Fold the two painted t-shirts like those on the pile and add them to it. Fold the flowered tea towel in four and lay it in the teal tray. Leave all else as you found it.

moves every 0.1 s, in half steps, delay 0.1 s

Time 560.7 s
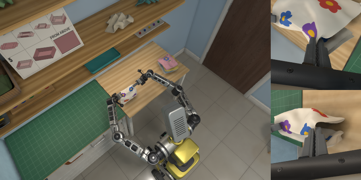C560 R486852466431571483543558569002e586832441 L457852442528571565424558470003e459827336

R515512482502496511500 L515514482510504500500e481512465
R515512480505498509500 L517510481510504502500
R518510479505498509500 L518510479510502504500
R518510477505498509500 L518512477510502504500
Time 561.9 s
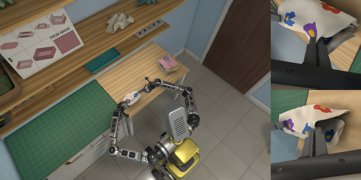C560 R498859452419557487527557578002e611843443 L469859428527556578419557487003e450835313

R518516479509500508500 L518516479509500508500
R518514479509500508500 L518516479509500508500
R518514477509500508500 L520514477509500508500
R518514477509500508500 L518514479509500508500
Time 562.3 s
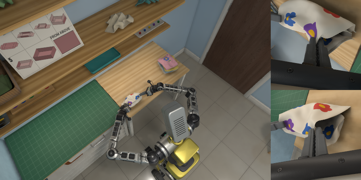C560 R502862447416553491524553582002e618846442 L473863423524552582415553491003e449837307

R518514479507500507500 L515514480507500507500
R510508487 L510508487
hold
hold
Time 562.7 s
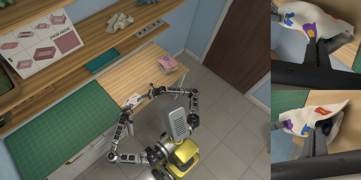C560 R505865443413549493521549584002e624847441 L477865419521549584413549493003e449838302

hold
R500500500
hold
L502500500502500500500
R502502498502500500500 L502502498
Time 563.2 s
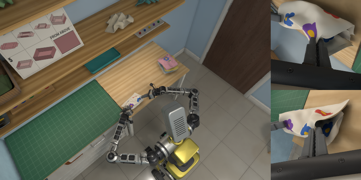C560 R505865443413549493521550584002e624847441 L477865419521549584413549493003e449838302

R507506493505500505500 L505506493505500505500
R512512488511500508500 L510512485511500510500
R515514484513500510500 L515514482513500510500
R515514482513500510500 L515514482513500510500
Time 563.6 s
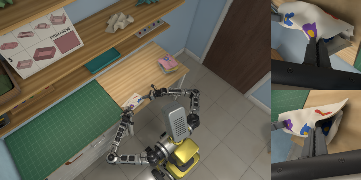C560 R507867441411546496520546587002e627848440 L478867417519546587411545495003e449840300

R515516482513500510500 L515514482513500510500
R515514482513498510500 L515514482513502510500
R515514482512500512500 L515514482513502510500
R515514482512500512500 L515514482513500510500
